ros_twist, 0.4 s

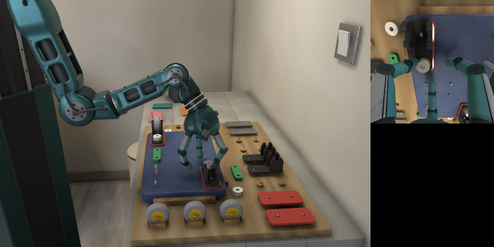R 415 225 877, 0 0 -100, -99 -14 0, 62, tips 0 -41 153, 33 19 152, -33 19 152. Base. Camera 826 -433 1323, -53 75 -40, 82 57 -1

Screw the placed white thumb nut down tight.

twist: {linear: {x: 0.024, y: 0.002, z: 0.000}, angular: {x: 0.00, y: 0.00, z: 0.22}}
gripper: {position: 0.047}
thumb: {thumb_x: 0.000, thumb_y: -0.010, thumb_z: 0.001}
index: {index_x: -0.026, index_y: -0.015, index_z: 0.000}
middle: {middle_x: 0.026, middle_y: -0.014, middle_z: 0.000}
cmd_vel: {linear: {x: 0.000, y: 0.000}, angular: {z: 0.000}}
